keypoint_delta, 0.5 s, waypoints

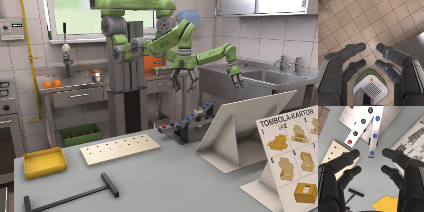R 110 291 1154, 0 100 0, 93 0 -38, 40, tips 18 -28 147, 18 28 147, -18 28 147, -18 -28 147. L 531 418 1700, 34 94 -4, -8 -1 -100, 18, tips 18 17 146, 18 -17 147, -18 -17 147, -18 17 147. Base. Camera 554, 0 31 95, 100 1 0

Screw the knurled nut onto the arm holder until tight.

R501500501496501502505501498t500501500i500500500m500500500r500500500 L500500500t500500500i500500500m500501499r500499500 B500500500
